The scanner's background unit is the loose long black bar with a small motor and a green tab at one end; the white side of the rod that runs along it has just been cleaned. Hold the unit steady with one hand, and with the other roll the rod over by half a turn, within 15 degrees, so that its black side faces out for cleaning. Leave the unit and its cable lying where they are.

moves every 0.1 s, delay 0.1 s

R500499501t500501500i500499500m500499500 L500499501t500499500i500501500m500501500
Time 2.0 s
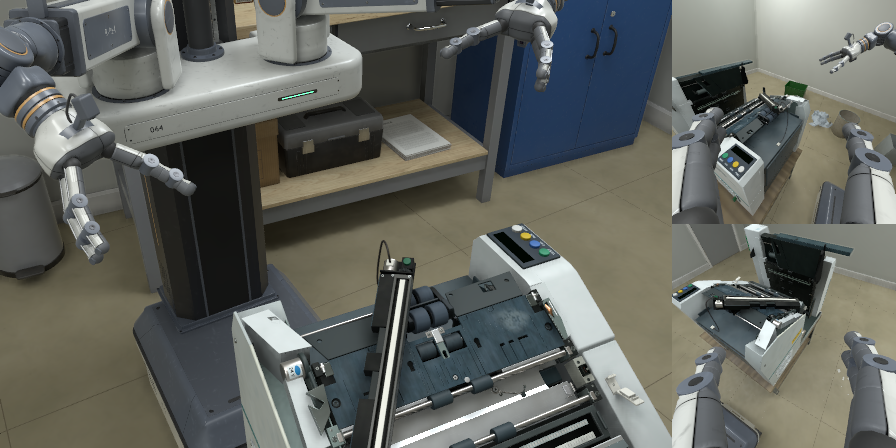C535 R444610412569561461451499413126t500425646i512574647m488574647e403577461 L558594486445530422417495556126t500575645i512426647m488426647e569579545

R502499500t500509500i500491500m500491500 L498500498t500491500i500509500m500509500
R506500498t500512500i500488500m500488500 L495501493502499499500t500488500i500512500m500512500
R514503496499499502500t500511500i500489500m500489500 L490504485504498497500t500489500i500511500m500511500
R523505494499499503500t500508499i500490499m500490499 L485507476505496496500t500492500i500511500m500511500
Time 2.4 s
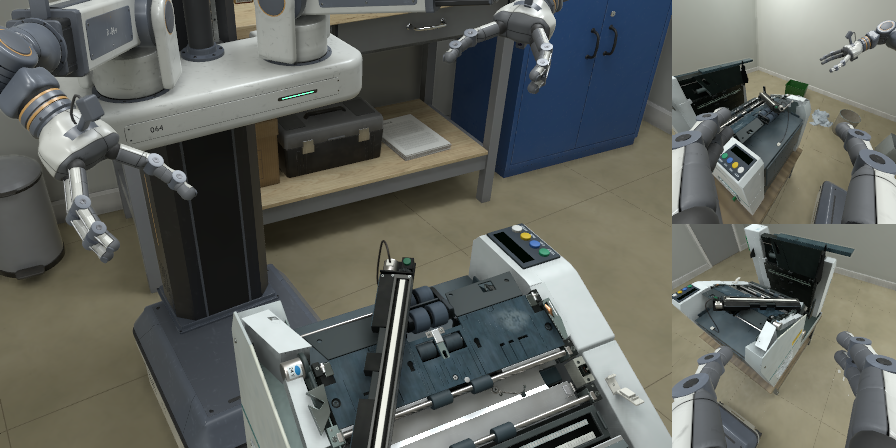C535 R446610412569561461451499413112t500435646i512564647m488564647e404577460 L557595484446533422417494555112t500565646i512436647m488436647e569579544

R531507491499499503500t500507500i500489500m500489500 L480510468507495495500t500493500i500511500m500511500
R536508489499499503500t500506500i500489500m500489500 L477512462509495494500t500494500i500511500m500511500
R539509488499498504500t500506500i500488500m500488500 L475514459509494493500t500494500i500511500m500511500
R540510488499498504500t500507500i500496500m500496500 L474515458509494493500t500494500i500504500m500504500
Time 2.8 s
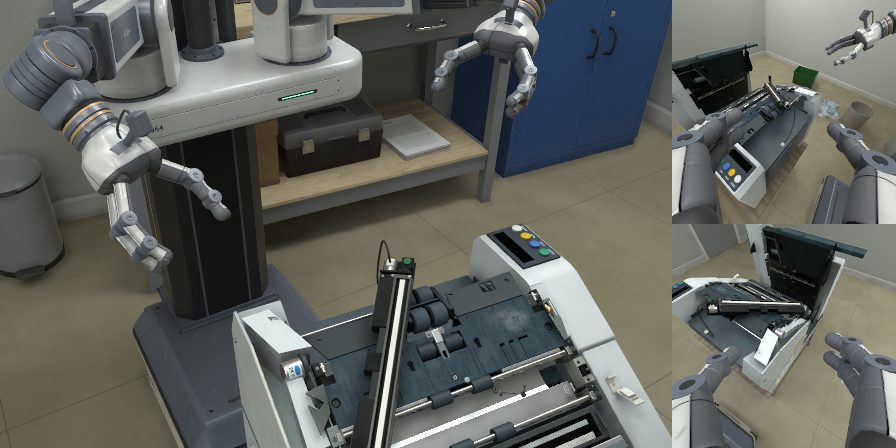C535 R460614407566564461453495412091t500443646i512551647m488551647e414578456 L549600470454545423413495549091t500557646i512448647m488448647e558577534

R541511488498499504500t500508500i500496500m500496500 L474517458510493493500t500493500i500504500m500504500
R541512489498499504500t500508500i500497500m500497500 L474518458510493493500t500492500i500504500m500504500
R540512489499498504500t500499500i500496500m500496500 L474518459510494493500t500500499i500503500m500503500
R539513488499498504500t500509500i500488499m500488499 L474519459510494493500t500490499i500511499m500511499
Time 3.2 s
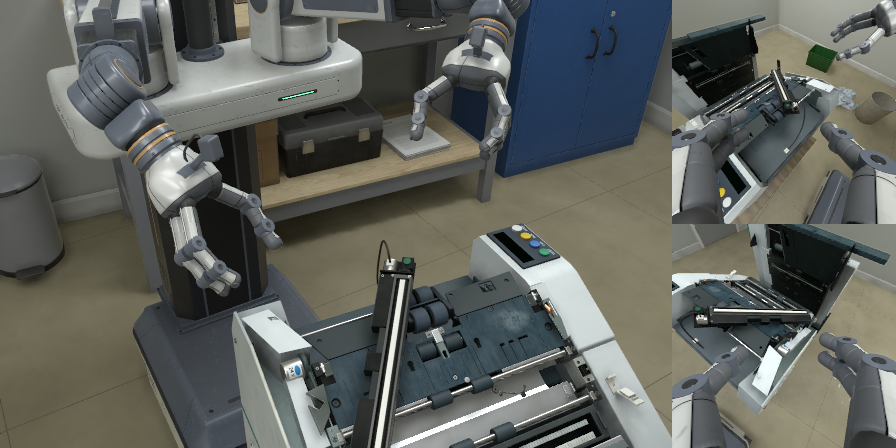C535 R478619402563567462456491411077t500452646i512546647m488546647e430581450 L538608451467560427408498540078t500549646i512454647m488454647e544576517

R539515488498498504500t500503500i500499500m500499500 L475521459509493492500t500497500i500501500m500501500
R539515489498499504500t500507500i500496500m500496500 L476523460509493492500t500499500i500501500m500501500
R538516490499499504500t500499499i500505500m500505500 L476524462510494493500t500501500i500496500m500496500
R537518490499498504500 L477526463510494494500
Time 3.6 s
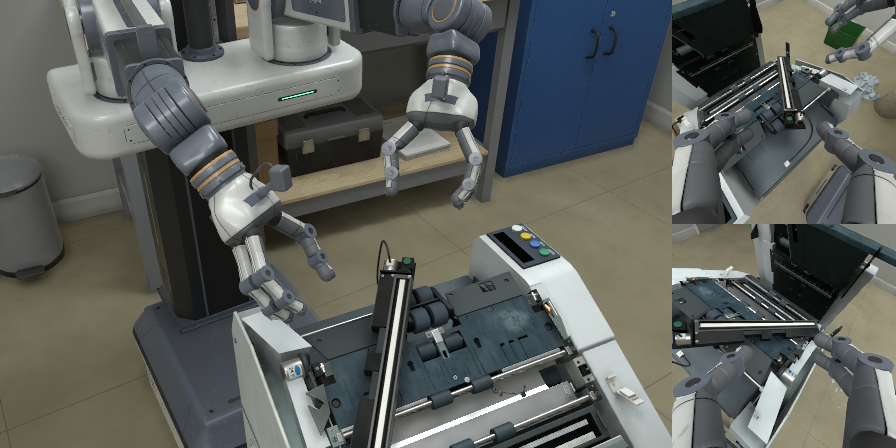C535 R494626397560570462459486410067t500456646i512540647m488540647e446584444 L528619434481573434405503531071t500546646i512458647m488458647e530577499

R533517490498498504500t500498500 L480526467508494494500
R528516492499499504500 L483524473507495494500
R521513495499499502500 L487519480506497495500
R513509497499499501500 L491512487504498497500
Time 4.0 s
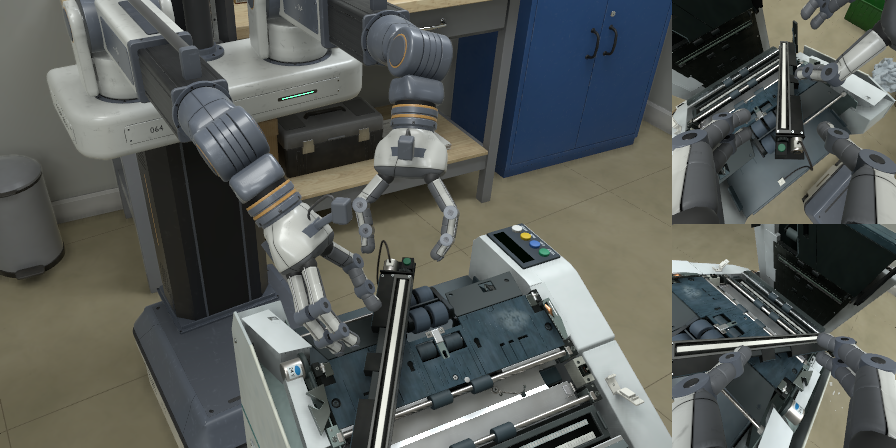C535 R508634393557573462462483409072t500454646i512544646m488544646e460589438 L520630421492582443403508525073t500546645i512456646m488456646e519582481

R507504500 L495506494
R502500501
L499499501500499500500
hold
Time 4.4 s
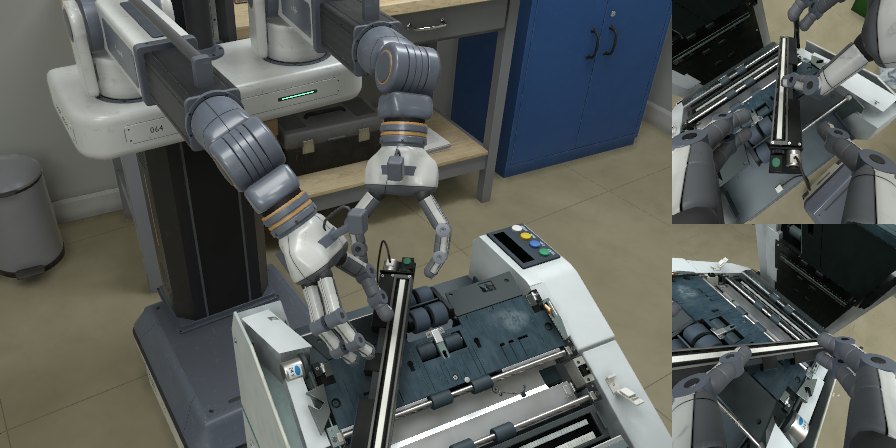C535 R511636392556573462462482409073t500454646i512544646m488544646e464591437 L518633418494583445403509524073t500546645i512456646m488456646e515584476

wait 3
L500498502
R499497502 L500497502
L500497502
hold
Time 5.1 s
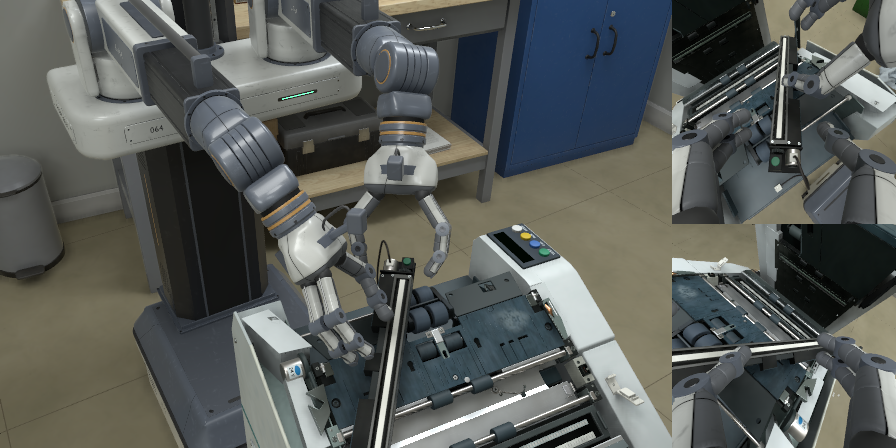C535 R510636392556573462462482409073t500454646i512544646m488544646e464591437 L518633418494583445403509523073t500546645i512456646m488456646e515583476

hold
R500499501 L499502501t500496500i500503500m500503500
R500500501 L498507501t500495500i500504500m500504500
R501501502500500501500 L498512501500501500500t500497500i500503500m500503500
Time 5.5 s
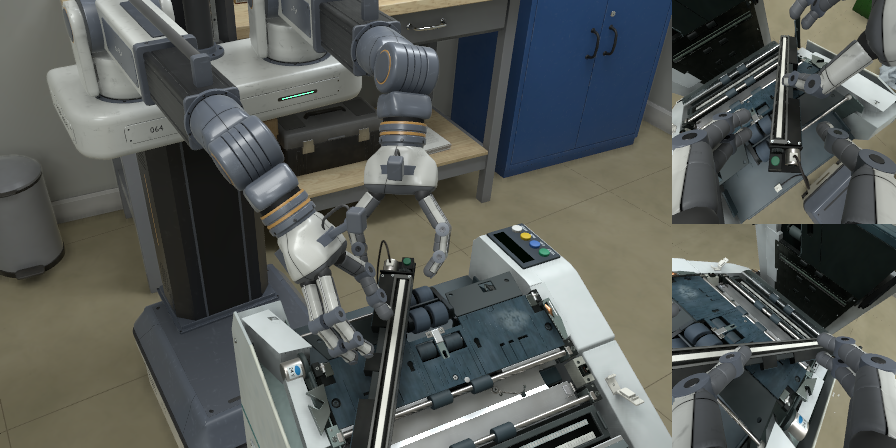C535 R510636392556573462462482409073t500454646i512544646m488544646e463591437 L518634418494583445403509523070t500544645i512457646m488457646e515584476

R501503503 L499514501t500494500i500505500m500505500
R501503503 L500515501t500497500i500503500m500503500
R501503503 L501515501t500489500i500511500m500511500
R501503503 L501513502t500488500i500512500m500512500
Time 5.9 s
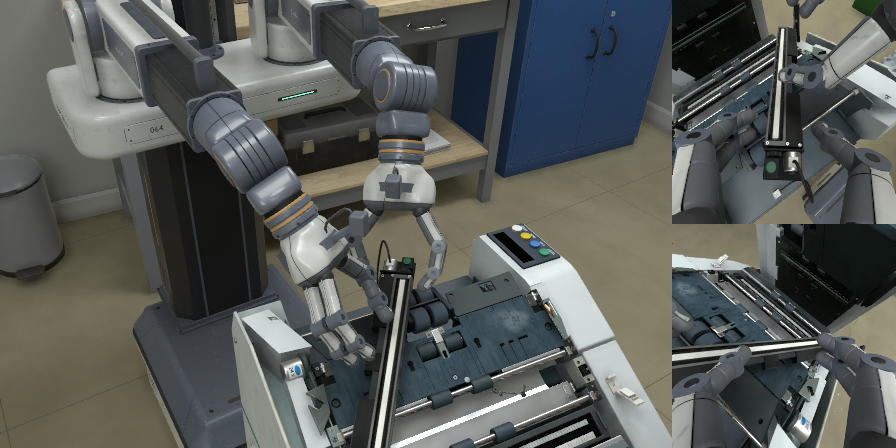C535 R511638393556574462462482409073t500454646i512544646m488544646e464592438 L518640418494583445403509524060t500539645i512461646m488461646e515589476

R502504503501500500500 L501509502t500488500i500512500m500512500
R502504503 L500504501t500488500i500512500m500512500
R501503503 Lt500499500m500505500
R500502503500500501500 Lt500487496i500507498m500507498
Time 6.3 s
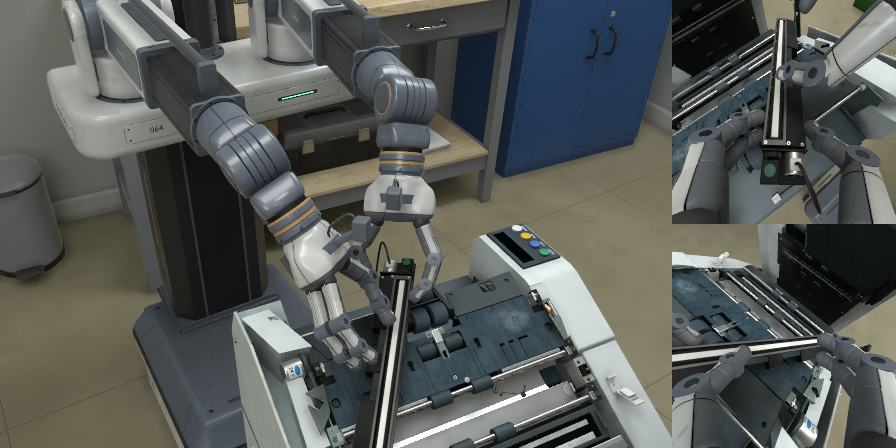C535 R512640394556574463462483409073t500454646i512544646m488544646e465594438 L518644418494583445403509524040t500530647i512473647m488472647e515592476

R500501502 Lt500476491i500514495m500514495
Lt500469487i500518493m500519493
Li500519493
Lt500471488i500521493m500522493
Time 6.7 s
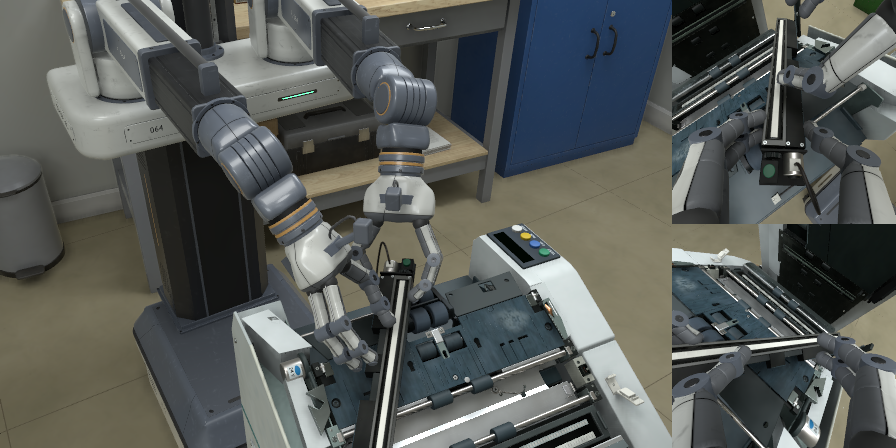C535 R512641394555575463463482409073t500454646i512544646m488544646e465595439 L518644418494583445403509524038t500528645i512473646m488473646e515593476

hold
Lt500472489
hold
R500499501
R501503502499500498500
R502507502498500496500
R502505502
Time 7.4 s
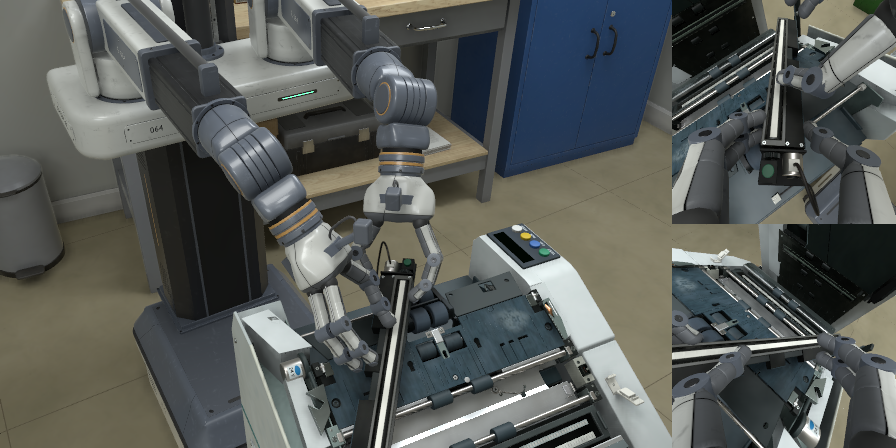C535 R512642394556574463462482409073t500454646i512544646m488544646e465595439 L518644418494583445403509524038t500527645i512473646m488472646e515593476

R503502501
R505501500t500499500
R506500499499501500500
R507501499499501500500t500498500
